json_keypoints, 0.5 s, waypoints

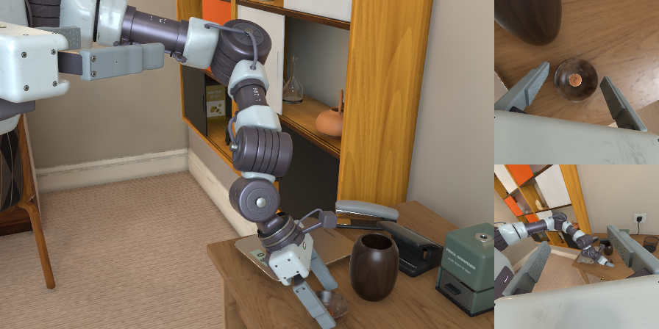R 424 -74 496, 19 98 -7, 98 -20 -6, 104. L 600 225 30, 56 11 -82, 19 -98 0, 94. Camera 737 -490 582, -34 86 -38, 93 37 0
{"right": {"points": [401.3, -191.8, 504.6, 363.8, -62.1, 499.5, 485.1, -86.6, 492.6]}, "left": {"points": [532.1, 211.6, 128.7, 610.5, 169.0, 30.3, 588.8, 280.9, 30.6]}}

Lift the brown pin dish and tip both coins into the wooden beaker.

{"right": {"points": [401.1, -191.9, 504.5, 363.6, -62.2, 499.4, 485.0, -86.7, 492.7]}, "left": {"points": [533.8, 212.0, 122.8, 612.3, 169.2, 24.5, 590.7, 281.1, 24.6]}}
